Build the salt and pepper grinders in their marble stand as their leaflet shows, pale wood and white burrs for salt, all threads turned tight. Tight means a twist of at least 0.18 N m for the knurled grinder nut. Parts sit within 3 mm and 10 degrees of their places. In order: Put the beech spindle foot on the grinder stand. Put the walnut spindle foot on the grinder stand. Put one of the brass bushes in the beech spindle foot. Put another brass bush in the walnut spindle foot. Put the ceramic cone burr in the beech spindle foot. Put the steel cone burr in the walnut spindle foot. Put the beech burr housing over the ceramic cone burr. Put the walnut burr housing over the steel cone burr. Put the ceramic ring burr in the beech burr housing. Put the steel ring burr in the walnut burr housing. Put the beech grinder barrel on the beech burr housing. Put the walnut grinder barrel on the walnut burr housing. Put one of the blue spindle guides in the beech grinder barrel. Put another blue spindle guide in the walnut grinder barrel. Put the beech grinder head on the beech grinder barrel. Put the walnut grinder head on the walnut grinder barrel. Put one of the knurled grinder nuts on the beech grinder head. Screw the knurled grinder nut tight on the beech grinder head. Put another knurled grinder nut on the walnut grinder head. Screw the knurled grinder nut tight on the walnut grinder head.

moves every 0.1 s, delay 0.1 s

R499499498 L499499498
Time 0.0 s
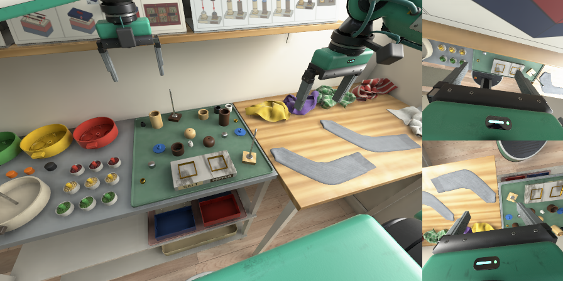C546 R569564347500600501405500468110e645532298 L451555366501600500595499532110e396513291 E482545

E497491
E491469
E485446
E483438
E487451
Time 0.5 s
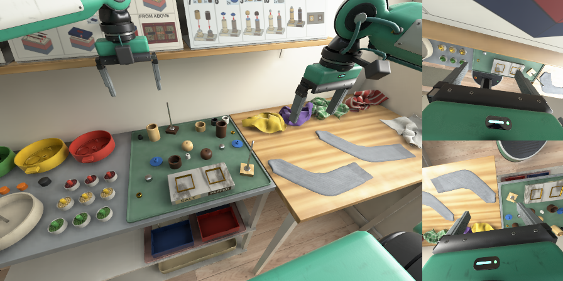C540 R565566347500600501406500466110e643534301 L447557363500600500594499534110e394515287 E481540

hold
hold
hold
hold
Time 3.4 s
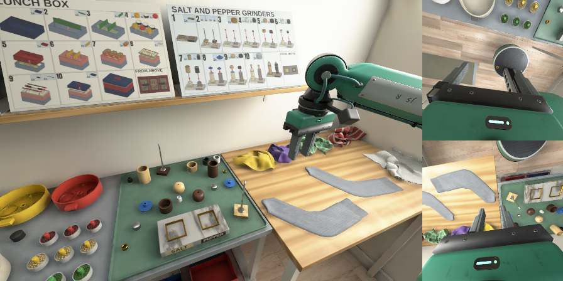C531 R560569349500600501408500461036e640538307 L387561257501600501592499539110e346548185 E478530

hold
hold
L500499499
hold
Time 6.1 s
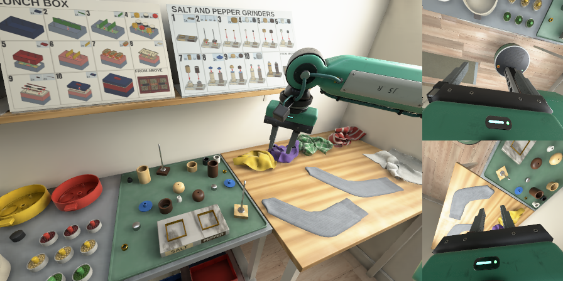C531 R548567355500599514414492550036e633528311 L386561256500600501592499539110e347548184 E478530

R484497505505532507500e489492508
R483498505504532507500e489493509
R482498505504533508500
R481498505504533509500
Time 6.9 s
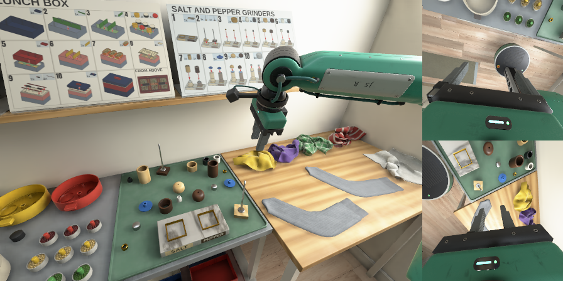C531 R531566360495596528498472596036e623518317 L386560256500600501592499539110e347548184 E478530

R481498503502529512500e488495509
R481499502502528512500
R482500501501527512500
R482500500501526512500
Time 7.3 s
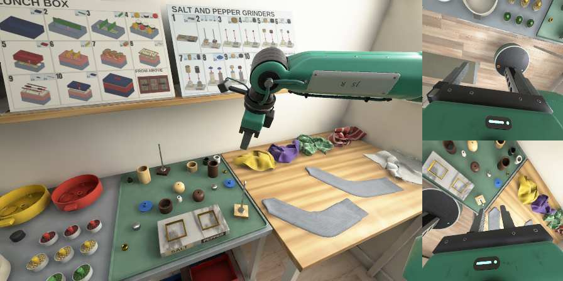C531 R523566361492594533541473587036e618516319 L386561256500600501592499539110e347548184 E478530

R482499500501525512500
R484499500500523511500
R485500499500521510500
R486500499500520510500
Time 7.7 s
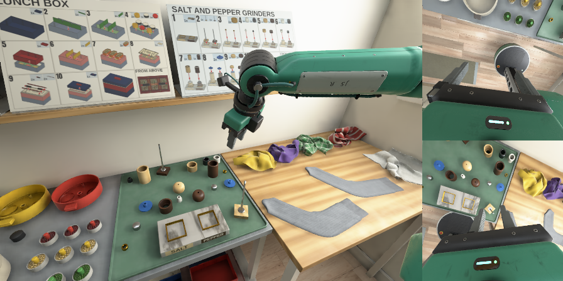C531 R516566361489593536571482568036e613513321 L386561256500600501592499539110e347548184 E478530

R487500499500518510500
R489500499499515509500e493500506
R490500498499513508500e493501506
R491500499499512507500
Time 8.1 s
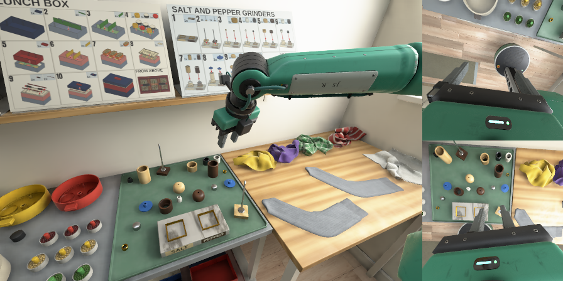C531 R510566361485591538587493550036e610512323 L386561256500600501592499539110e347548184 E478530

R493499499500509505500
R495499499500507504500
R497499498500505503500
R499500499499503502500
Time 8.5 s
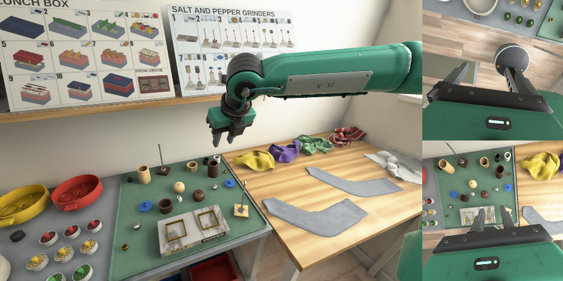C531 R508566361484591539592499540036e609511324 L386561256501600501592499539110e347548184 E478530

R500500499
hold
hold
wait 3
R502499500
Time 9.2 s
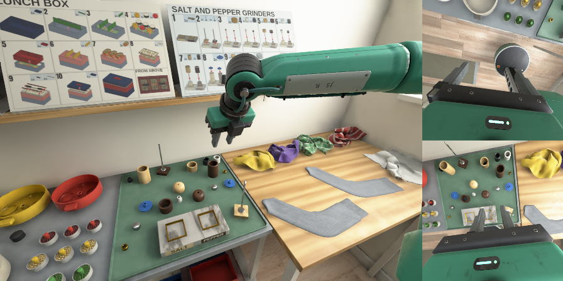C531 R507566361484591539592500539036e608511324 L386561256501600501592499539110e347548184 E478530

hold
hold
hold
B500502500
B500512498
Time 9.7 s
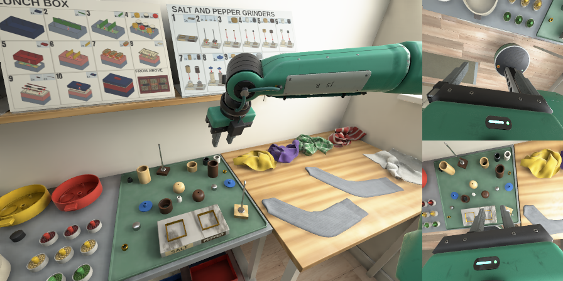C531 R507566361484591539592500539036e608511324 L386561256501600501592499539110e347548184 E478530

B501528495
B501543493
B501552492
B501556491
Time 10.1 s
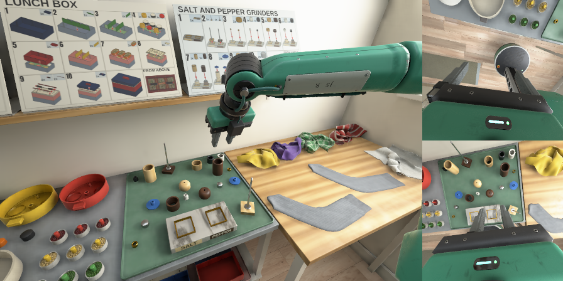C531 R507566360484591538592500539036e609511325 L386560256500600500592500539110e348548183 E478530

B502556491
B501548492
B501535494
B501519497
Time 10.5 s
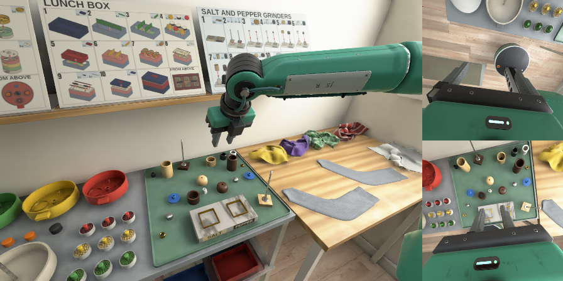C531 R508566361484591539592499539036e611511325 L387561256501600501592499539110e350548184 E478530

hold
hold
hold
hold
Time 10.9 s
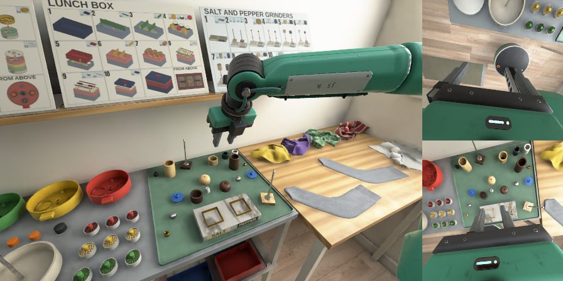C531 R508566361484591538592500539036e608511323 L387560256500600500592500539110e346548184 E478530

hold
hold
hold
hold
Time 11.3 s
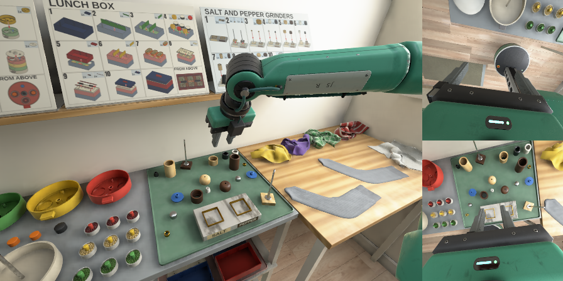C531 R507566361484591539592500539036e609511324 L386561256501600501592499539110e347548184 E478530

R502500499
hold
R503500500
R513505502500499500500
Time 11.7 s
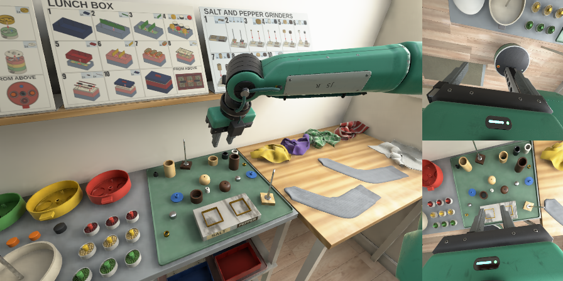C531 R507566361484591539592500539036e608511324 L386561256501600501592499539110e347548184 E478530

R526513504500496500500
R541522506501488501500
R552527508501480502500e556554480
R557531508502472502500e560570473
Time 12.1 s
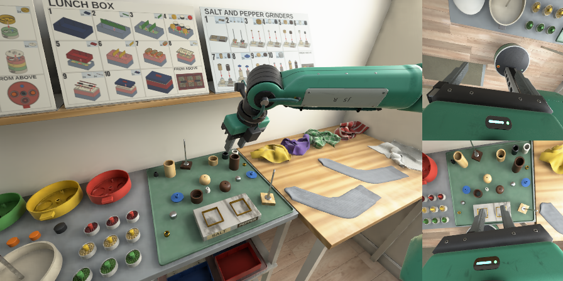C531 R520573363479590537587500549036e619520322 L387561256501600501592499539110e347548184 E478530

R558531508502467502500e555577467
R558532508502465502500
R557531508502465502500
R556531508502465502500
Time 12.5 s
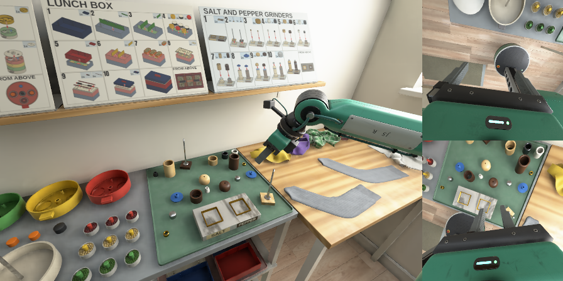C531 R543586367461589525556501583036e641550308 L386560256500600501592499539110e346548184 E478530

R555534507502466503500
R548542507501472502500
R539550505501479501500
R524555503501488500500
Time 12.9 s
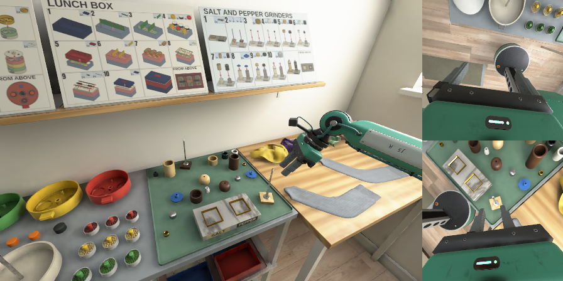C531 R564602371451587507516500599036e649566296 L386560256500600501592499539110e346548184 E478530

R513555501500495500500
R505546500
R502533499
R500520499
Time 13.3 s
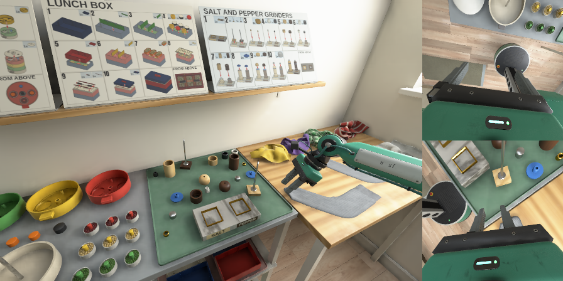C531 R570624372450586503508501600036e650567294 L386560256500600501592499539110e346548184 E478530

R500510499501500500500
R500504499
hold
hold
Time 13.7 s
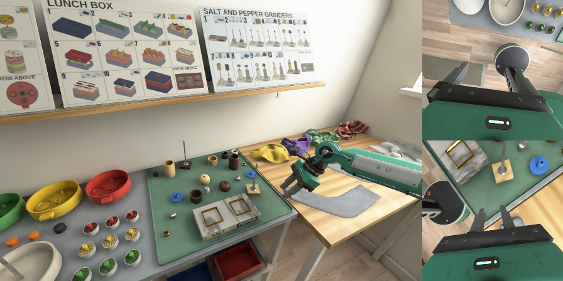C531 R570628372450586504508500600036e650567294 L386560256500600501592499539110e346548184 E478530

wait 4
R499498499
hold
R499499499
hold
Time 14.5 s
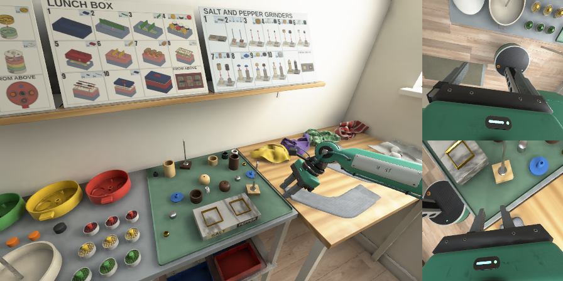C531 R569627372450586504508500600036e650567294 L386560256500600501592499539110e346548184 E478530

hold
R499499500
R494499506500499500500
R487498513500498500500
R480498520500495500500
R477498524500494500500
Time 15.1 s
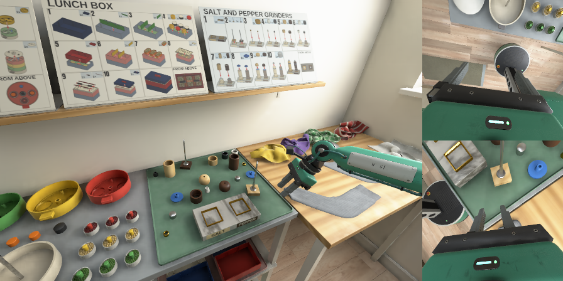C531 R566627375450586503507500600036e648565299 L386560256500600501592499539110e346548184 E478530

R480498521500495499500e483488531
R486498515501497500500e486494522
R492498508501498500500
R495497505
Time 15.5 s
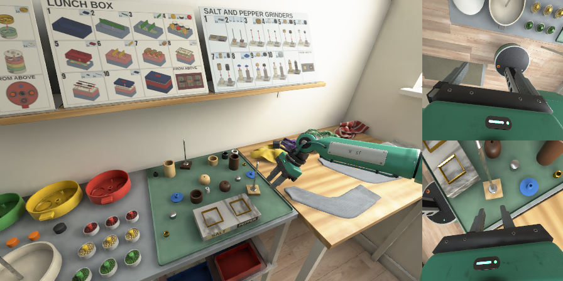C531 R558627383450587499499501600036e641560310 L386561256500600501592499539110e347548183 E478530

hold
hold
hold
hold
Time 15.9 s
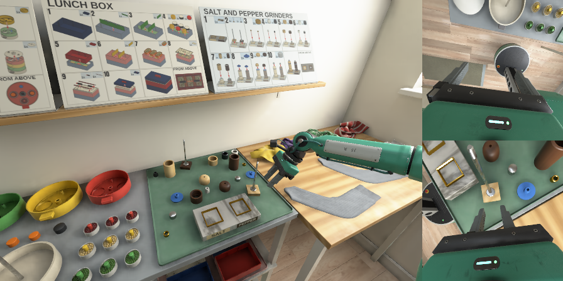C531 R557627385450587499499500600036e640559313 L386561256500600501592499539110e346548183 E478530

hold
R492502499
R484505499
R479507499
R478508499
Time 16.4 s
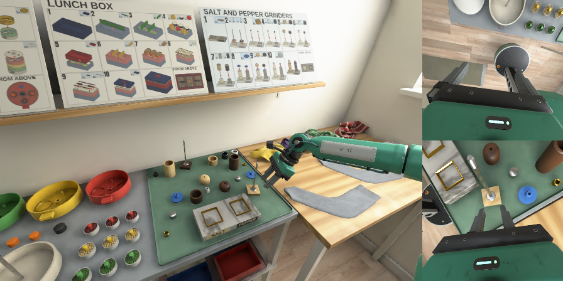C531 R553629385450587499499500600036e638558314 L386561256500600501592499539110e346548184 E478530

R478508499
R480507499
R484505499
R489503499
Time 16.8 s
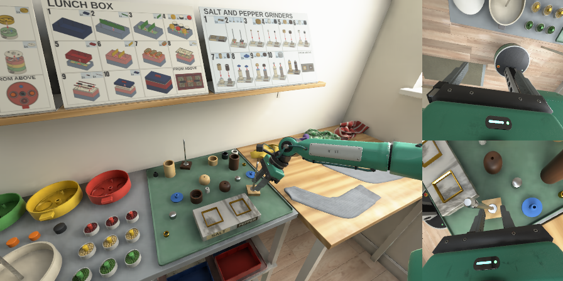C531 R544632385450587499499500600036e634558320 L386561256500600501592499539110e346548183 E478530

R494501499
R498500499
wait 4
R501499499
hold
hold
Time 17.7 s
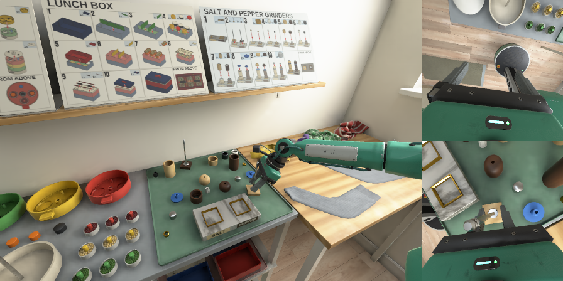C531 R542633385450587499499500600036e632557322 L386561256500600501592499539110e346548183 E478530

hold
R500499500500500500464
hold
hold
hold
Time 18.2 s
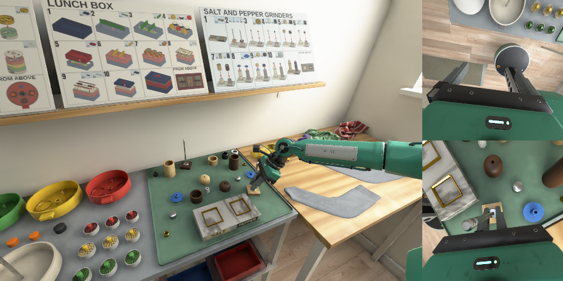C531 R542633385450587499499500600006e632557322 L386561256500600501592499539110e346548183 E478530

hold
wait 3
R501489499
R500478499
R496471496
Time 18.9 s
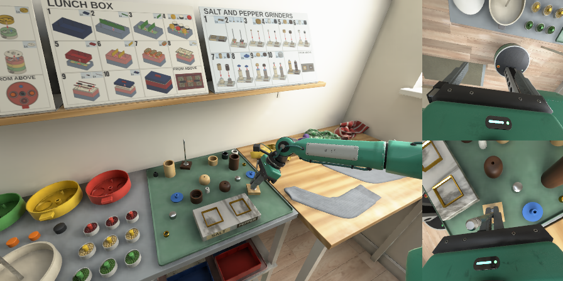C531 R542631385450587499499500600006e633557321 L386561256500600501592499539110e346548183 E478530

R490471491500501500500e501492498
R478478482500508500500e501491498
R468486474500516500500e500492499
R466494471500524500500e499492500
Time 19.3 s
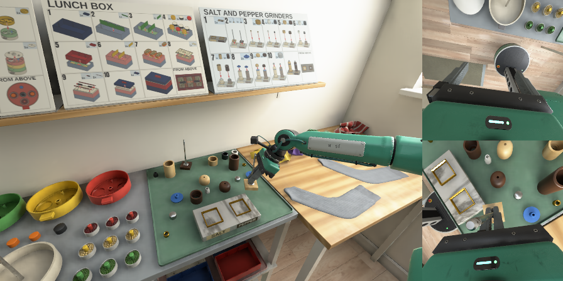C531 R536621380450587503507500600006e634555320 L386561256500600501592499539110e346549183 E478530

R469498473500529500500e495493504
R471499475500531500500e492499509
R471500476500532500500e487506516
R471501476500533500500e478508524
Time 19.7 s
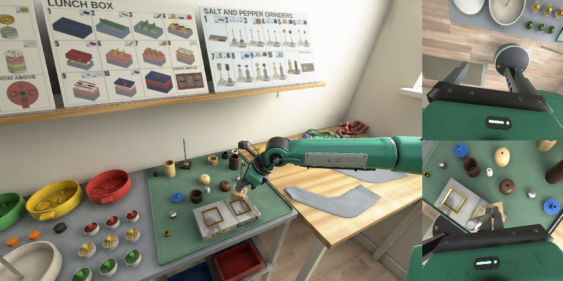C531 R522620368458587525550500586006e631553323 L386560256500600501592499539110e346548184 E478530

R470501475500535501500
R469500473501535501500
R468499472501533500500
R470499475500526500500
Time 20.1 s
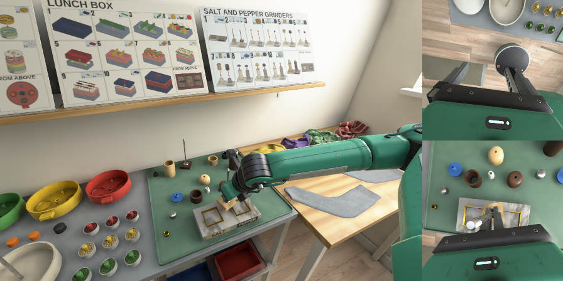C531 R510621358471587541582500558006e620553333 L386560256500600501592499539110e346548184 E478530

R476500479500516500500
R484501485500508500500
R491500490e482497509
R496499495e491496504
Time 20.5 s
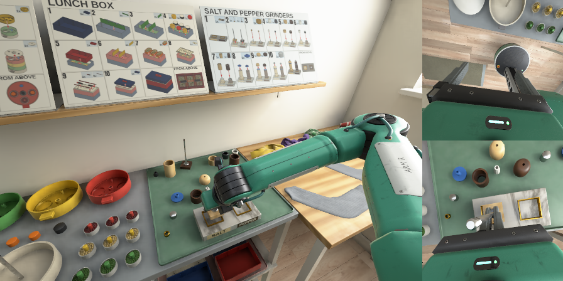C531 R501621350481587546592500539006e602552345 L387560256501600501592499539110e347548184 E478530

hold
hold
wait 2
R500504499500501501500
R500508498
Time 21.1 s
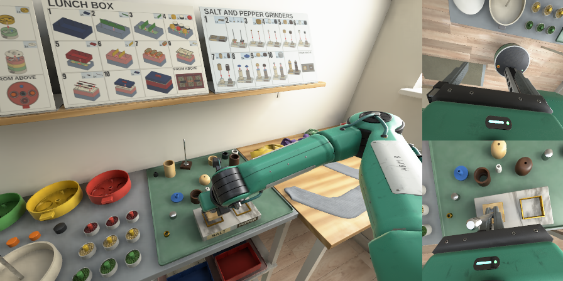C531 R500621350480587546592500540006e599551346 L386561256501600501592499539110e347548183 E478530

R500510498
R500508499
R500508499
R501507499
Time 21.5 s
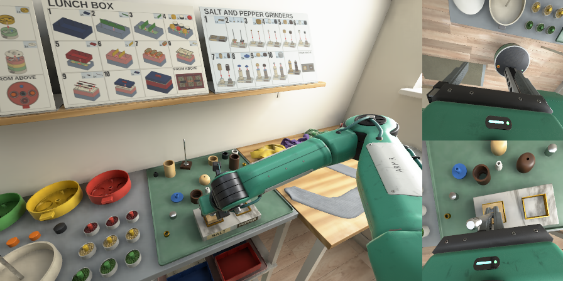C531 R500625349480587546592501539006e598553346 L386561256501600501592499539110e347548183 E478530

hold
hold
hold
R501503499500500500530
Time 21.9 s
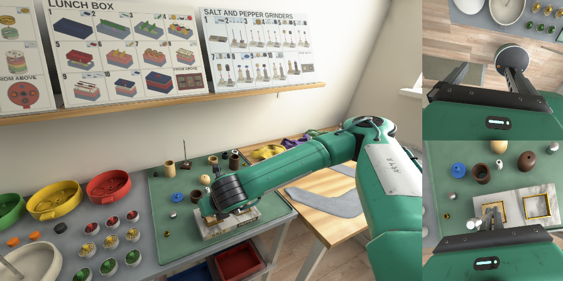C531 R500626350480586546592501539006e598554347 L386561256501600501592499539110e347548184 E478530

hold
hold
hold
R501499499
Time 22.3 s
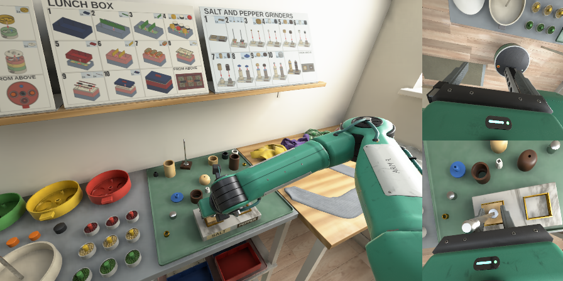C531 R500627349480586546592500539036e598555347 L386561256501600501592499539110e347548183 E478530

hold
hold
R501488499
R501474499e502484497
R501456499e506475494
